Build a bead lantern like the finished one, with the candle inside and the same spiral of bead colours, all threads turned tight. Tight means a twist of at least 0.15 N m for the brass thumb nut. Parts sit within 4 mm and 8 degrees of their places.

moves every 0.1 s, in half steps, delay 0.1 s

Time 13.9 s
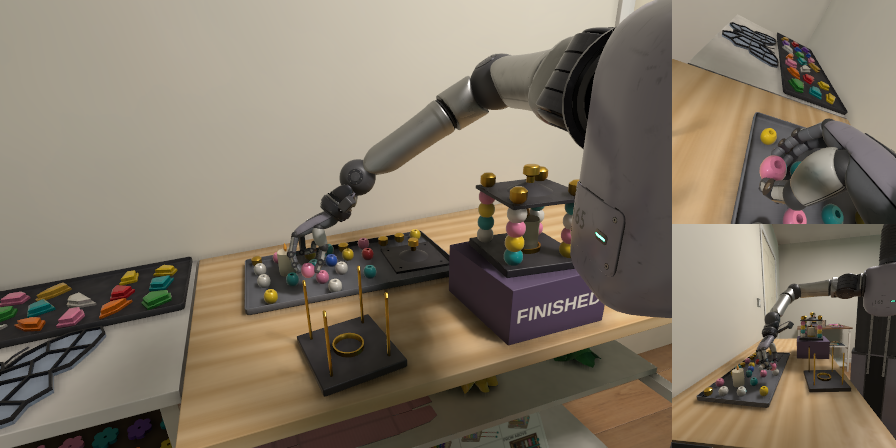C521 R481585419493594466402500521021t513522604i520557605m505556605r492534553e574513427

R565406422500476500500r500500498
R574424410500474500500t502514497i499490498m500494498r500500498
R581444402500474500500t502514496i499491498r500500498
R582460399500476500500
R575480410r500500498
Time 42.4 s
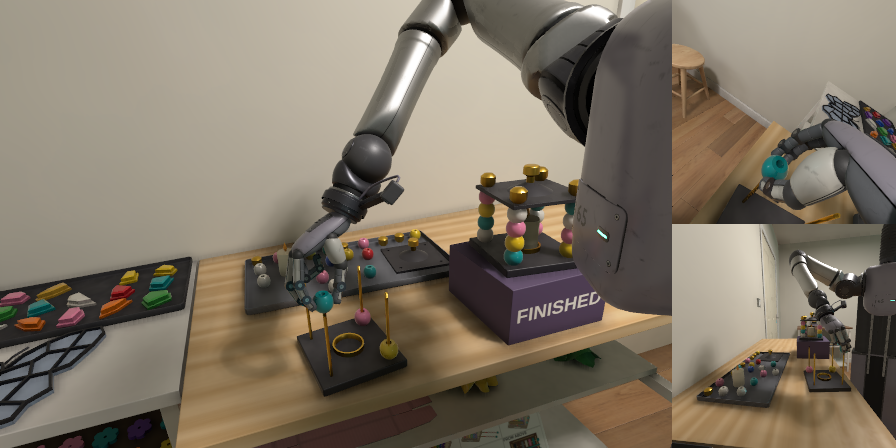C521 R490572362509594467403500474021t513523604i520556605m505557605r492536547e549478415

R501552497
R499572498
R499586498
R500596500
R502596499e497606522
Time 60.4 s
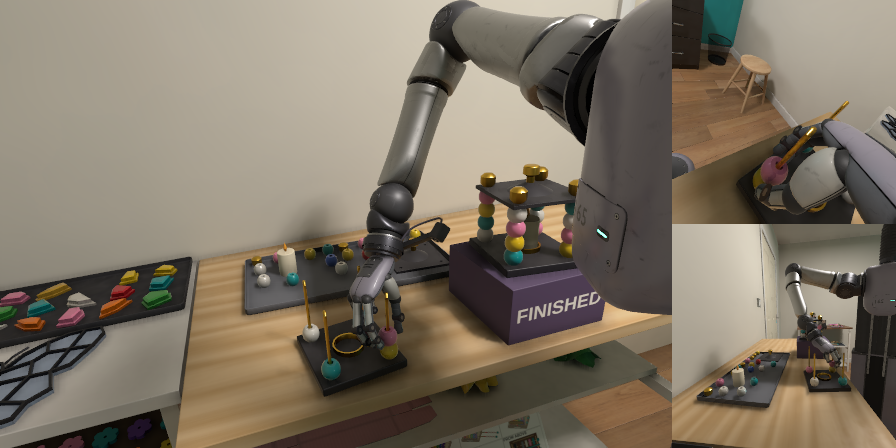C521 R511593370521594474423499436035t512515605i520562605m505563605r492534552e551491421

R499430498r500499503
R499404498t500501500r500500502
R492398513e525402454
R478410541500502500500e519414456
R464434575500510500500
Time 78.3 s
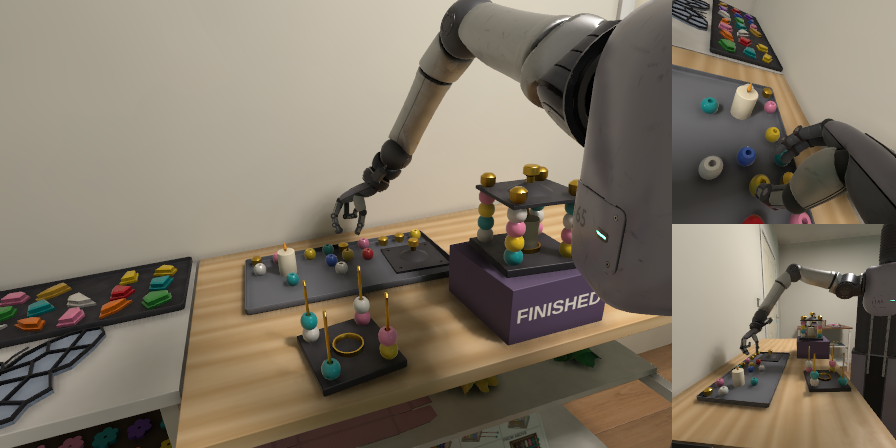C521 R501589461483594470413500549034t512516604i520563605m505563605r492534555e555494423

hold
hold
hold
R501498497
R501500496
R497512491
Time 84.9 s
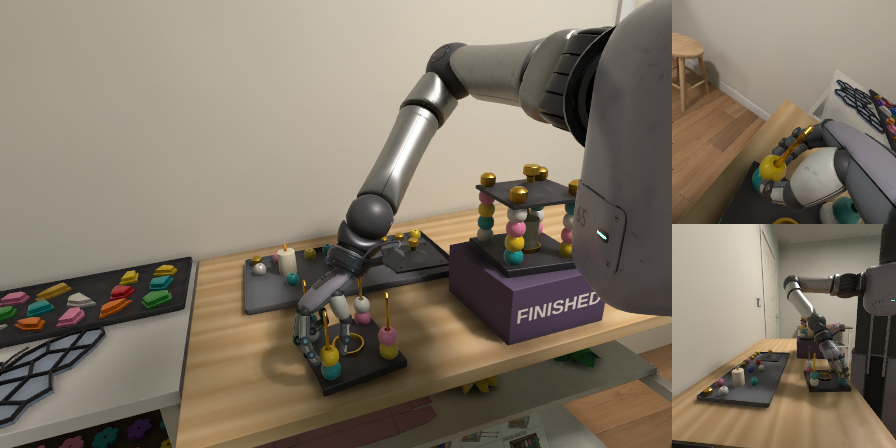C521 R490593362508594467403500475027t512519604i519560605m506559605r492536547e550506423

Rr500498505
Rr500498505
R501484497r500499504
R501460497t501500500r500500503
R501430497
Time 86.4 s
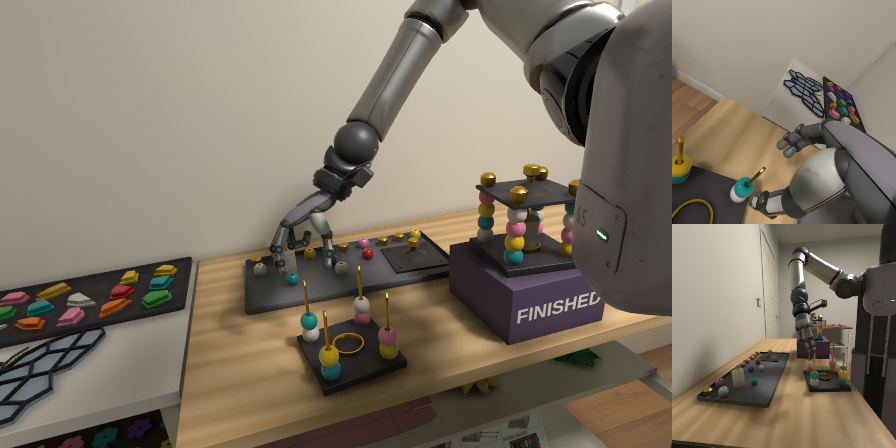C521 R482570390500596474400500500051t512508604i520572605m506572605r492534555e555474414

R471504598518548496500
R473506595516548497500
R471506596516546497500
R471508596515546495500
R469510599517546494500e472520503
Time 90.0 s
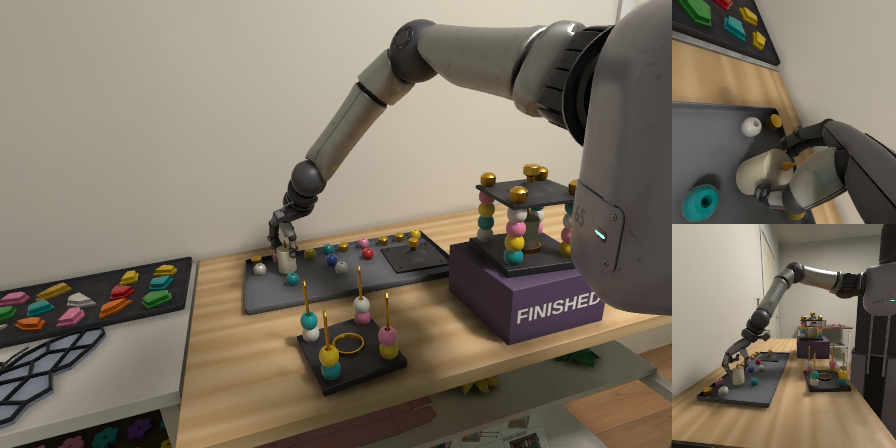C521 R464589448500600500429500571034t513515604i520562605m506562605r492534552e536493415

R532388430500518500500m499493499r500500498e561418499
R544398410500524500500t501514497i499494499m499492498r500500498
R551416393500532500500r500501498
R554430383500534500500r500501498
R556442376502538499500
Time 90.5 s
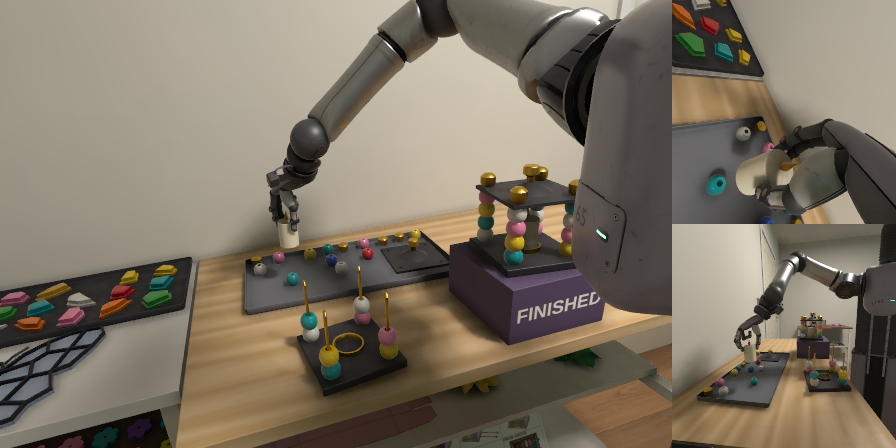C521 R471569433499600500441500581034t513515604i520562605m505561605r492534549e546477413

R558452371502538499500
R562462368499540498500r500501499
R561470366499538498500
R563480365499536498500
R563486365500534500500
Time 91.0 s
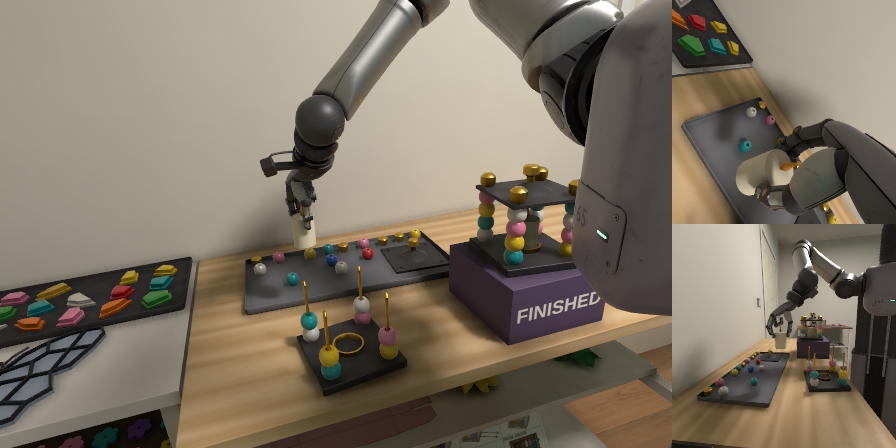C521 R483560407500600500464500593033t513515604i520562605m505561605r492536547e545467405

R563494365500530500500
R560502369499526498500
R551512386499518498500
R540520411
R525518443
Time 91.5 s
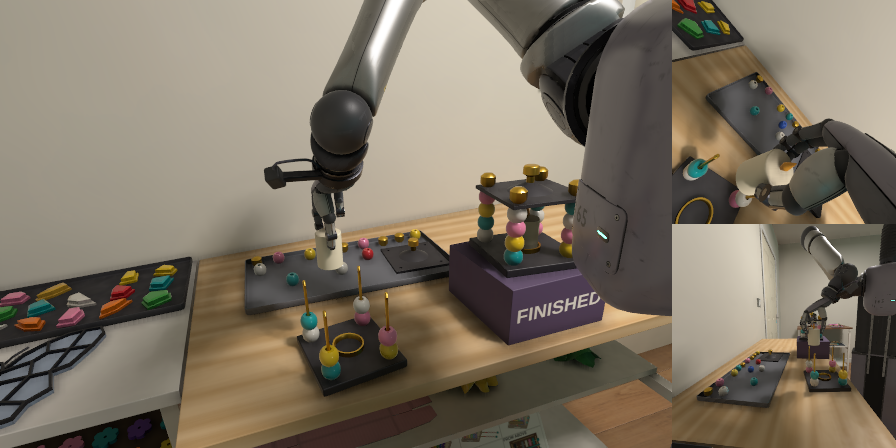C521 R494560382500600500482500598033t513515604i520562605m505561605r492536547e536462394

hold
hold
R503500495t500514497
hold
hold
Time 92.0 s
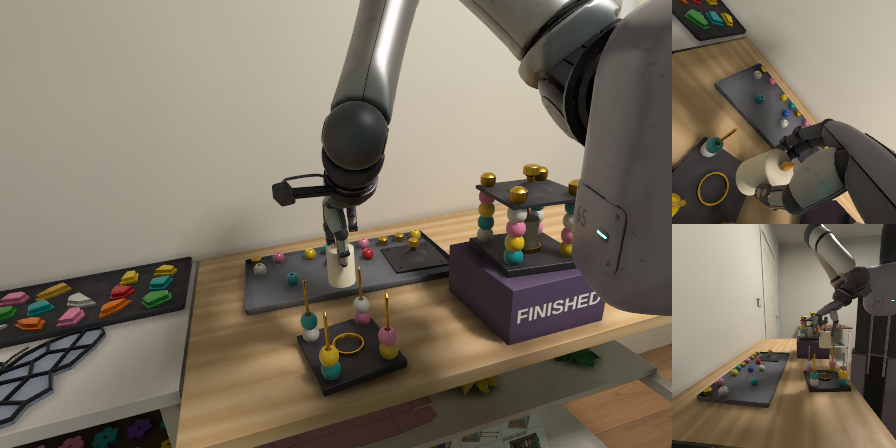C521 R497562377500600500483500598033t513515604i520562605m505561605r492536547e533463392

R501510497
R501524497
R501546497e463530495
R499564498e449542494
R499578498
R499582498
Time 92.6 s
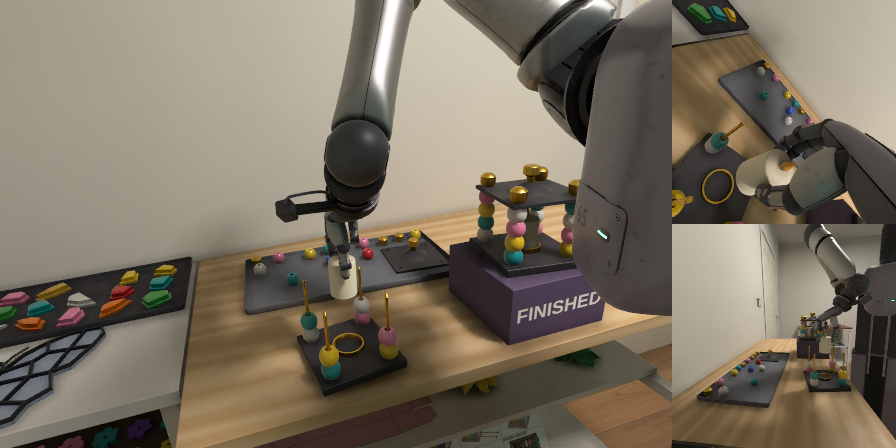C521 R497568376500600500483500598033t513515604i520562605m505561605r492536547e528466391

R501580497
R501574497
R503564497
R501556497
R501546497
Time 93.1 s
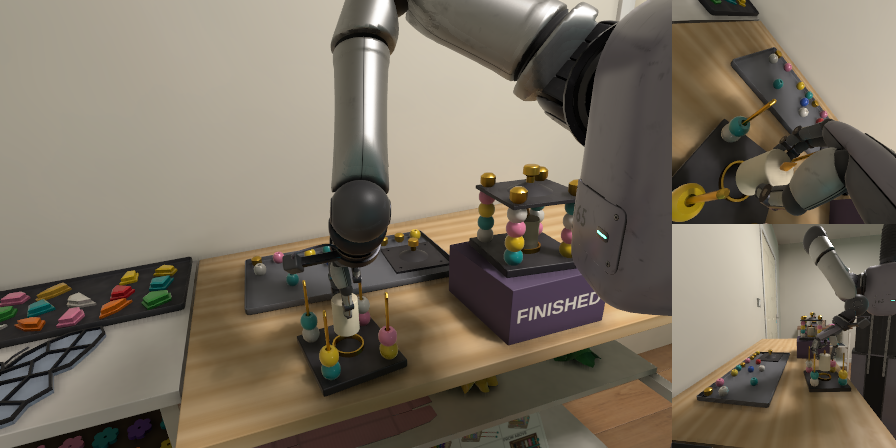C521 R497585376500600500483500598033t513515604i520562605m505561605r492536547e516479388

R501536497t499511498i499495499m501494498
R501524497t500504500i500498500m500498500
Rt500499500i500501500m500501500
Rt501498500i500502500m499502500
Rt500497500i500504500m500503500
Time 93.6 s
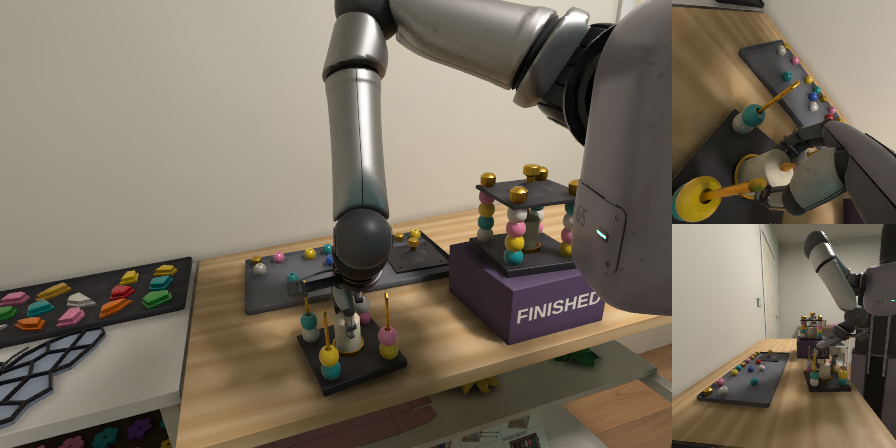C521 R497591376500600500483500598036t513514604i520563605m505562605r492536547e513483387

Rt500496500i500504500m500504500
Rt500494500i500507500m500508500r500499504
Ri500506500
Rr500499504
Rr500499505
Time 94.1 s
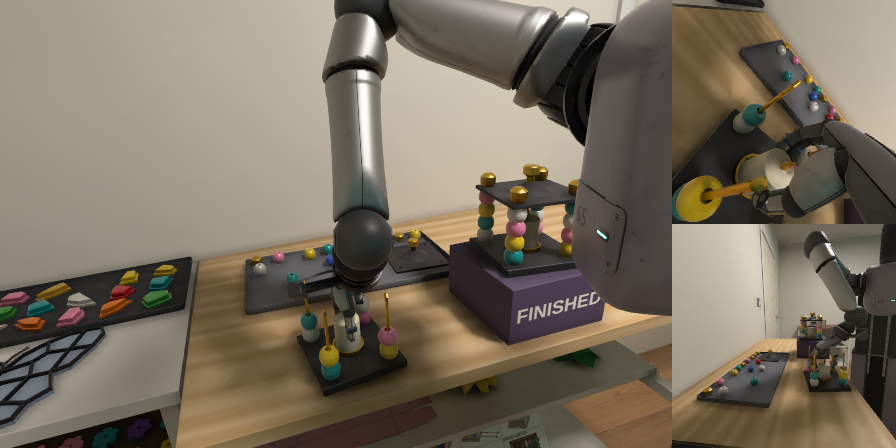C521 R497592376500600500483500598050t513508604i520570605m505571605r492535550e513483387

R499486498
R499462498
R501434497r500500502
R502408499r500500501
R495406516t500506500i500495500m500495500
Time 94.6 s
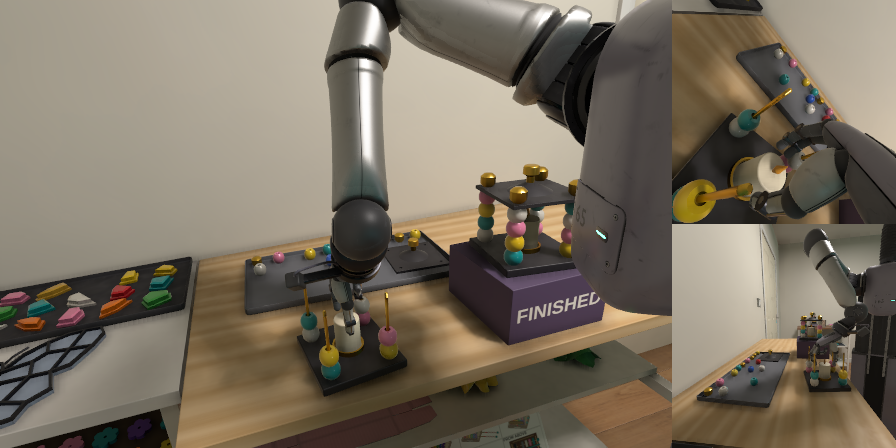C521 R497585376500600500482500598052t513507604i520571605m505571605r492534555e518476389

R482420548501500502500
R468448580500502506500i500495500m500495500
R457474605498504513500t500504500i500495500m500495500
R450496618497506518500t500502500i500499500m500499500
R450508622497506522500t500507499i499497499m500497499r500500499e546524563
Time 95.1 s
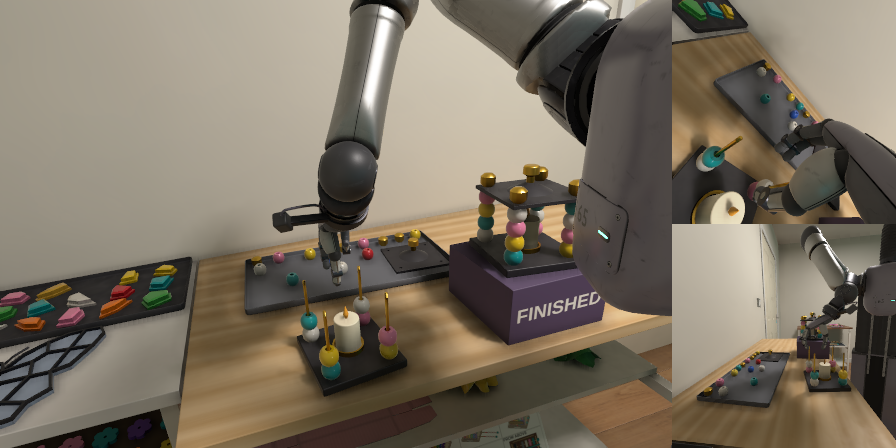C521 R491573389496600499484500599039t513513604i520565605m505565605r492534555e531470398

R450516622498506526500t500501500i500499500m500499500r500500501e541534560
R452524621498506526500t500505500i500496500m500496500r500500499
R454530621498506526500t500499500i500501500m500501500r500500501
R453536619498506526500t500499500i500500501m501500500
R454546614500506525500t500490500i500510500m501509500
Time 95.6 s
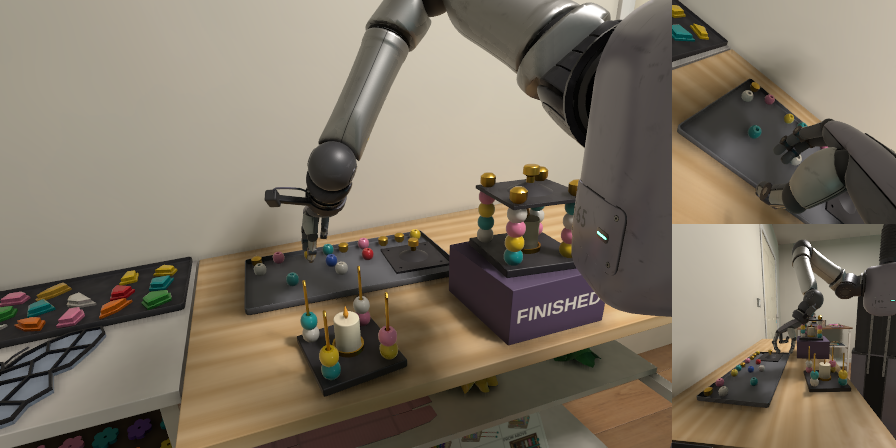C521 R480577415479598497488500599033t513517604i520563605m505563605r492534555e538478409

R458560609499506523500
R464566590499504517500m500507500
R475568563i500502500
R484554535
R494534515
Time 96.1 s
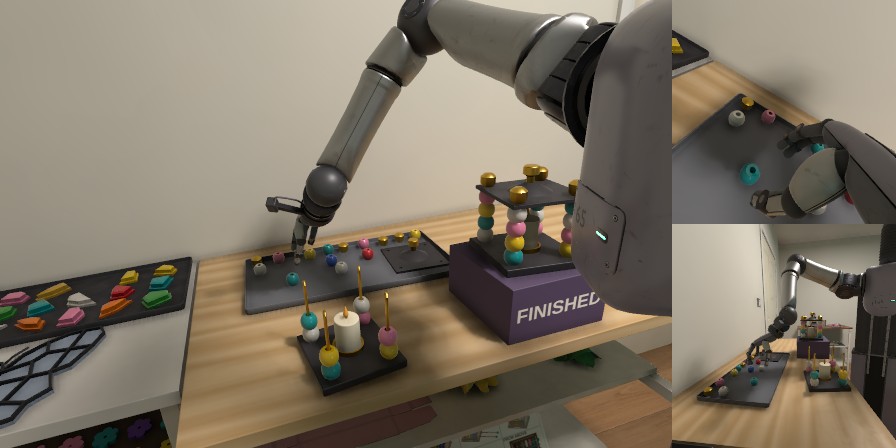C521 R473589434467594497491500600051t513508604i520572605m506571605r492534556e535490414

hold
R499502498501500502500
hold
hold
R492512496t500506500i500496500m500496500
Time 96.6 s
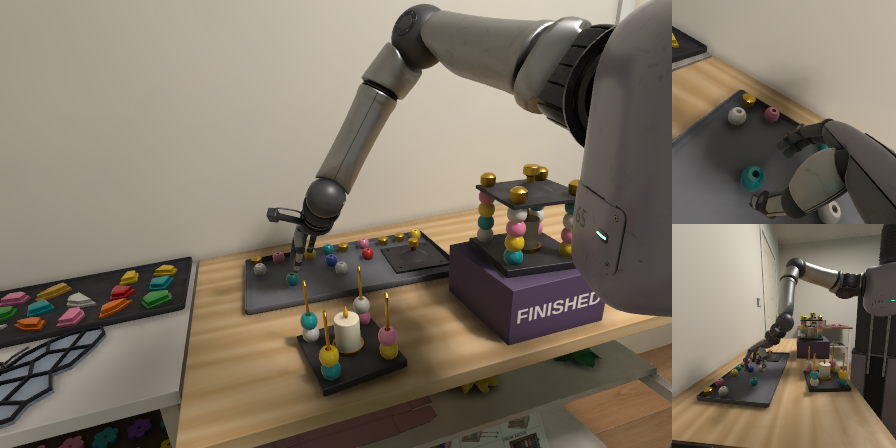C521 R472592435466594497491500600051t513508604i520571605m506571605r492534556e534492414

R485526494i500495500m500495500
R484538495i500495500m500495500
R485540494t500504500i500495500m500495500
R492538496t500502500i500499500m500499500r500500499
R497530497t500506500i500497500m500497500r500500498
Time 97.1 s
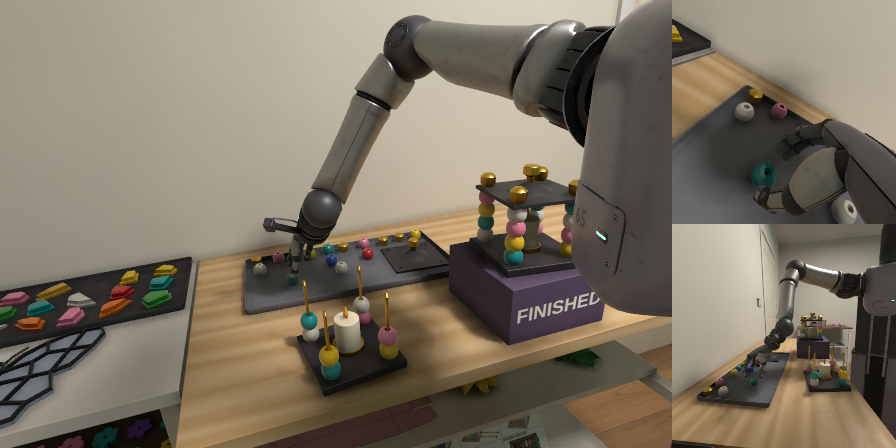C521 R469598435466594497491500600039t513514604i520565605m505565605r492534556e530497412

R499520498i500493500m500493500r500500499
Rt499502500i500496500m500496500
Rt500505499i500496499m500497499
R501494497t500502500i500496500m500497500r500500501
R503470497t500503500i500495500m500496500
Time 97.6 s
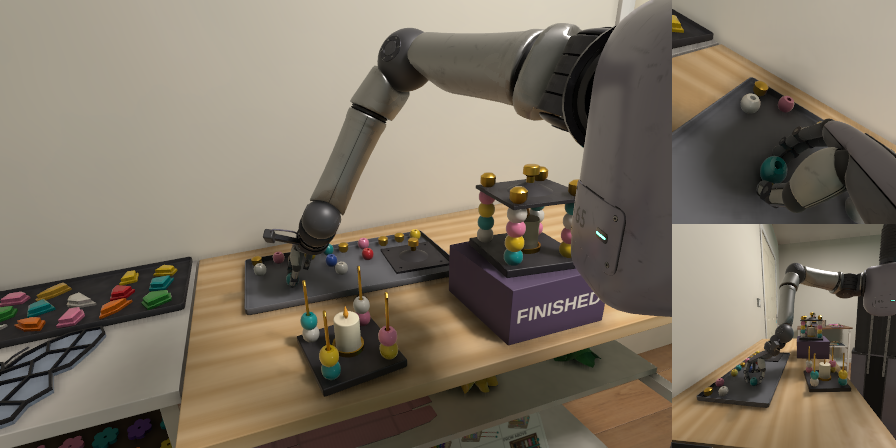C521 R469602435466594497491500600028t513520604i520559605m505560605r492534555e529500412

R504442494500504500500t500502501
R513408483500512500500t500503500i500497500m500496500e535434505
R525388468500522500500m500499500
R538388449500534500500t500507498i499497499m500497499r500500498
R551400437500542500500t501512497i499494498m500495498
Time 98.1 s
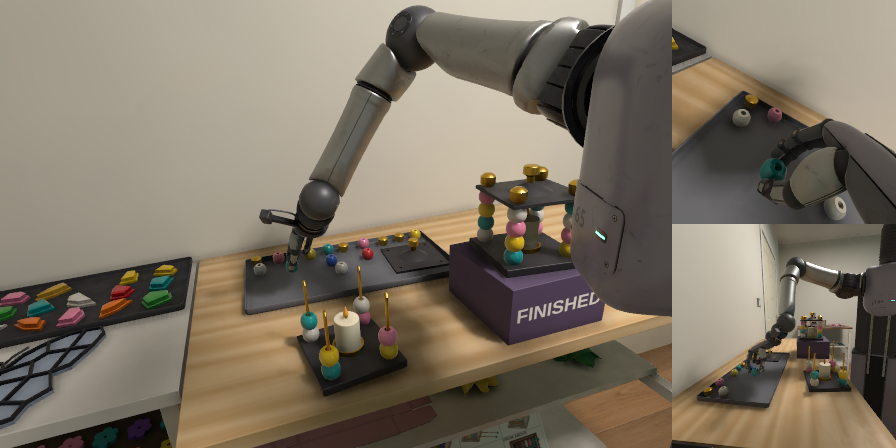C521 R471587432465594500499500600023t513521605i520556606m505557605r492534556e535487412

R558420426500546500500t501513496r500500497
R561434423500548500500t501514496i499493498m499493497
R564448420499550498500r500500498
R565458417499550498500t501512497r500500498
R568466412501550497500r500500498
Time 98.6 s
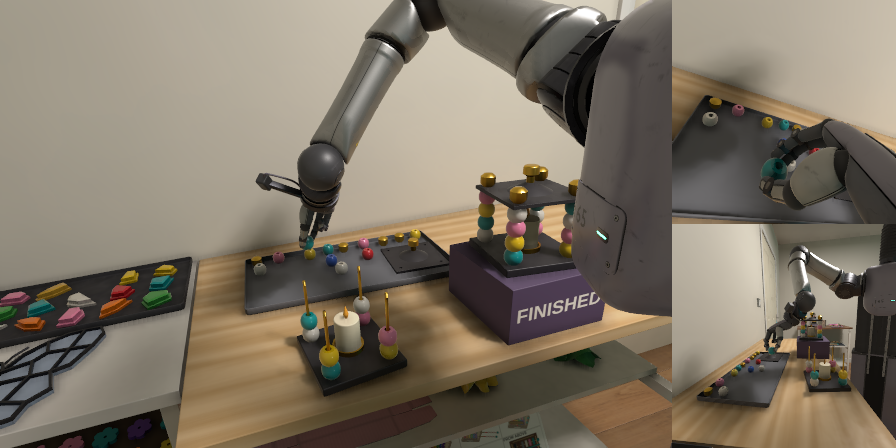C521 R481573419466594509527500596020t513523604i520555605m505556605r492534552e538478409

R570472407502550499500
R578480398502548499500t500513497r500500498
R581488395500546500500
R575500408499532498500
R560508426499520498500r500501498
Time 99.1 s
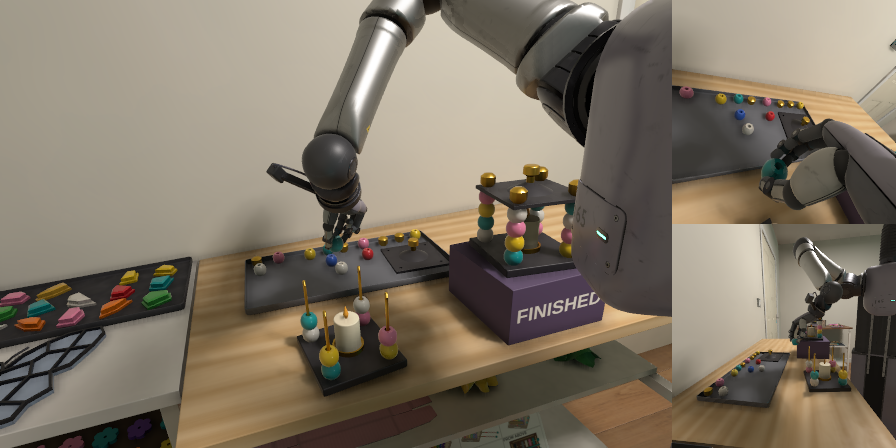C521 R498568399472594521560500580020t513523604i520554605m504556605r492534549e533474403

R539510453
hold
hold
Rr500501499
hold
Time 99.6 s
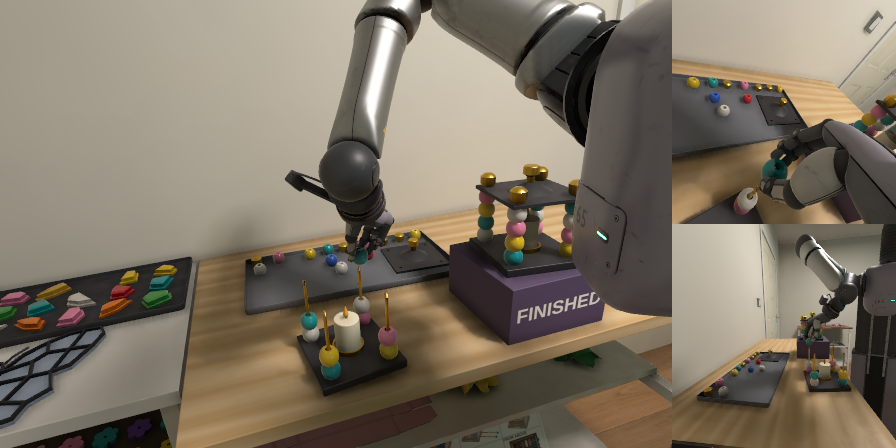C521 R504569392474594522565500576020t513523604i520554605m504556605r492536547e530474401

hold
R497508497
R495516497
R495526497
R497536497
R499556498
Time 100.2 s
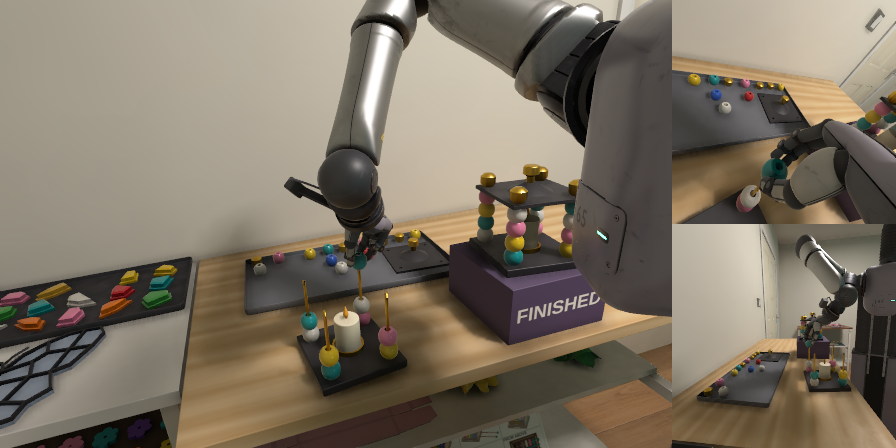C521 R503573392474594522565500576020t513523604i520554605m504556605r492536547e527476400

R501570496
R501572496
R501562497t500510497i500495499m501495498
R501540497t500503500i500498500m500498500
R501520497t500499500i500501500m500501500
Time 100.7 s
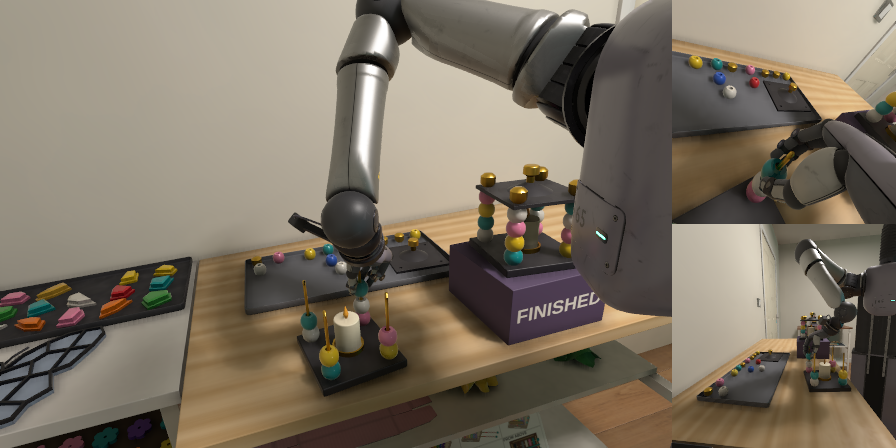C521 R503586392474594522565500576021t513522604i520554605m505557605r492536547e520485398

Rt500498500i499502500m499502500
Rt500497500i499503500m500503500
Rt500496500i500504500m500504500
Rt500495500i500506500m500504500r500499504
Rm500503500r500498505
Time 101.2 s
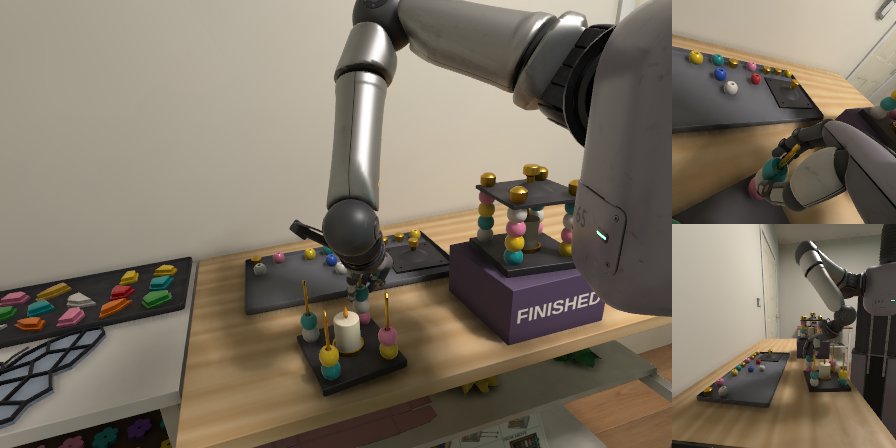C521 R503587392474594522565500576030t512518605i520560605m505561605r492536547e519486398

Rt500498500r500498506
R501486497m501501500r500499505
R501460497e523476511
R500434506r500500502
R497418524
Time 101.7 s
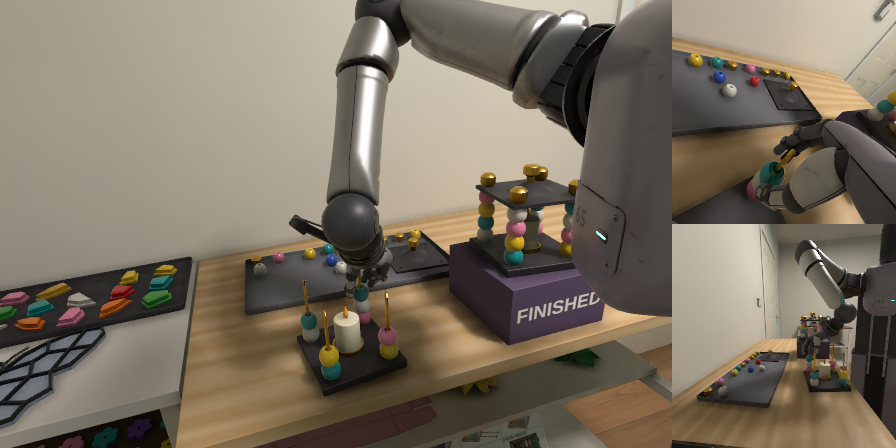C521 R503582392474594522565500576035t512515605i520563605m505563605r492534555e522483399

R495428554r500500501
R490458590
R488488618
R486510631
R486524635
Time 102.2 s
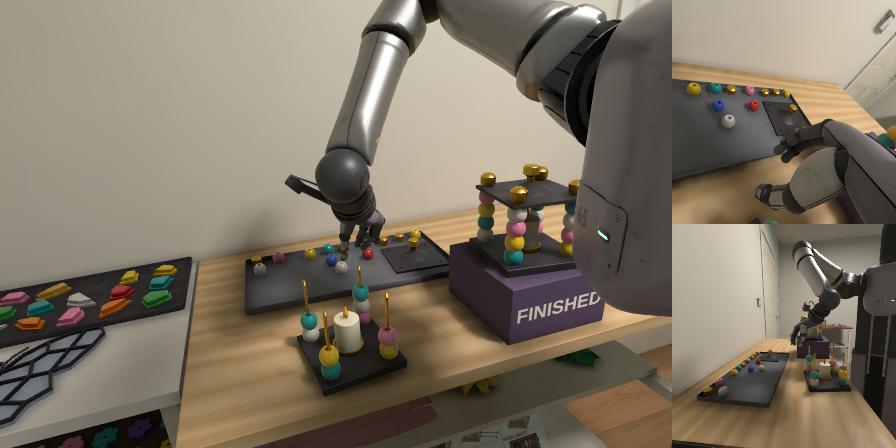C521 R501574410474594522565500576035t512515605i520563605m506563605r492534555e536477408

R485534633503498501500
R486546629
R488560622
R491570600
R494572571
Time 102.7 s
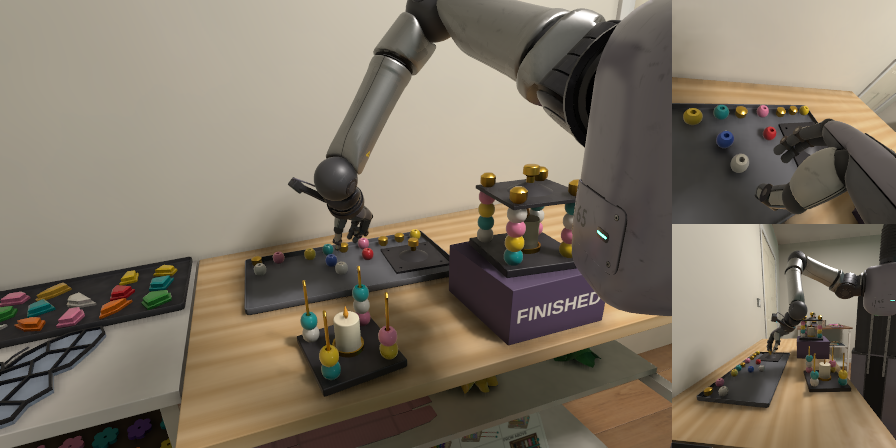C521 R498584435474594522564500577035t512515605i520563605m506563605r492534555e539485414

R496558539
R499534517
R499514504
hold
hold
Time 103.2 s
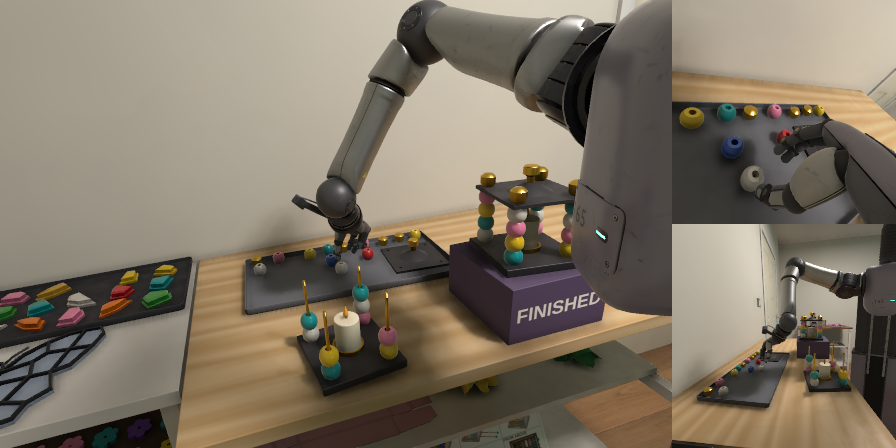C521 R498592441473594522564500577035t512515605i520563605m506563605r492534555e537491415

hold
R492512503
R485526507
R484538509
R487540506
R494538502
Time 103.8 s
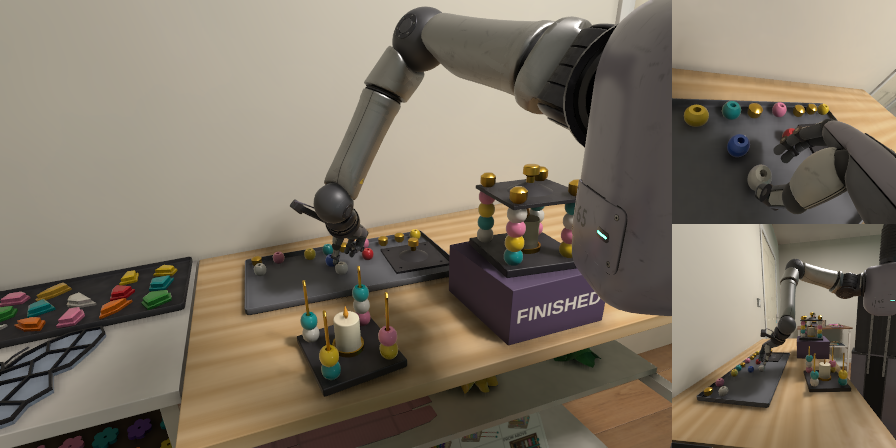C521 R496597442474594522564500577035t512515605i520563605m506563605r492534555e533495414

R498530501t500505500i500496500m500496500
R499520498i500495500m500495500
R499510498t500505500
Rt500505500i500495500m500495500
R501494497t500505500i500496500m500495500
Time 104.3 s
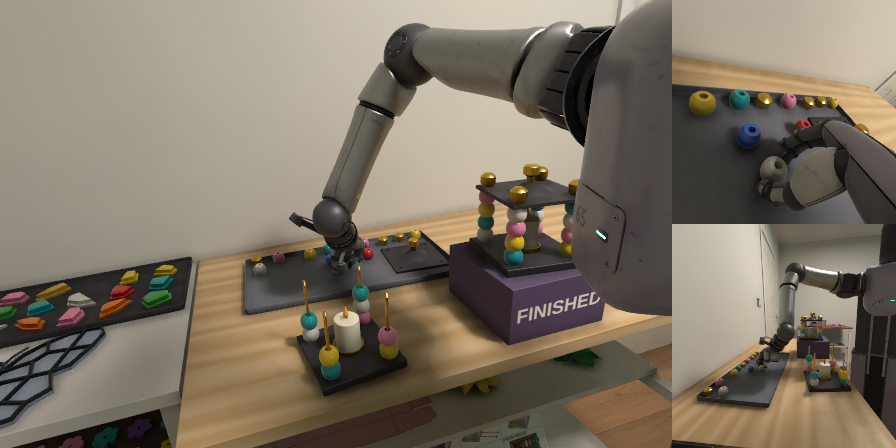C521 R495602443473594522564500577025t513520605i520558605m505559605r492534555e531498414

R501470497t500503500i500499500m500499500
R503442495t501508498i500497499m500498499r500500498
R506412479500502500500t501514496i499495498m500496498
R511394458i499494498m499495498r500500497
R518390433500506500500t501514496i499491498m499492498e548428499
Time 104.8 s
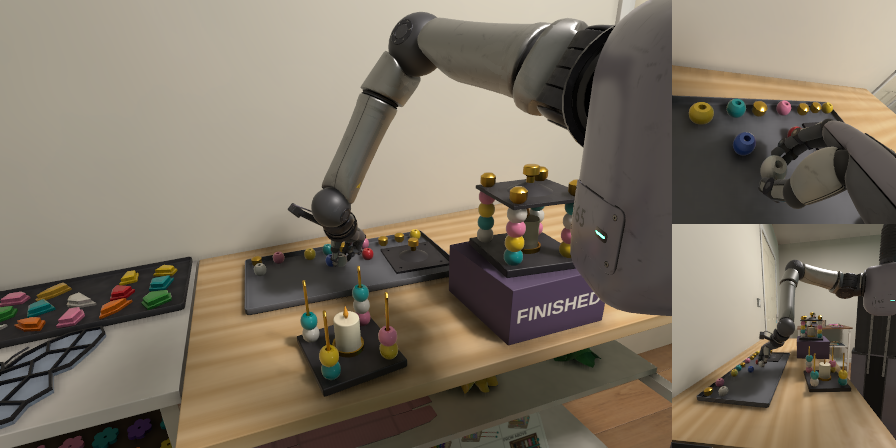C521 R496593441473594522564500577021t513523604i520557605m506557605r492534554e536490414

R521398411499508498500r500500498
R526414393499510498500r500500498
R526430382499510498500r500500498
R529444372500510500500
R530454368500510500500r500500498
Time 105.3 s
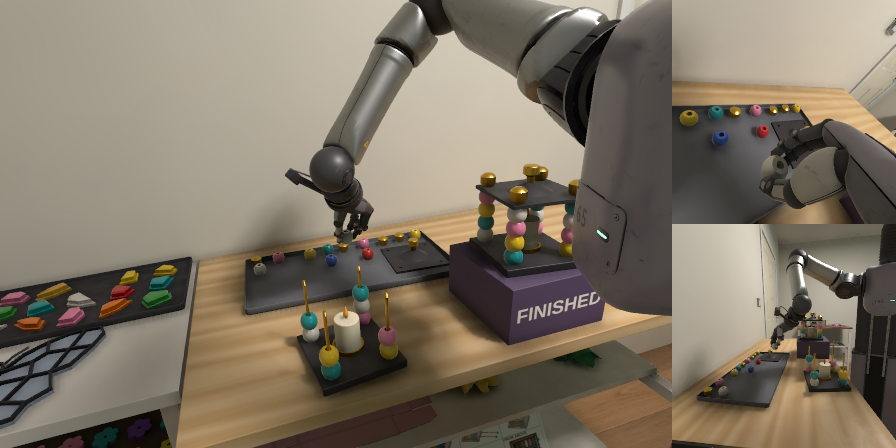C521 R500574422475594523569500573020t513523604i520556605m505556605r492534551e541478411

R531462365500512500500
R533470363500512500500
R532480361499510498500r500501498
R532486361499510498500
R532494361499510498500
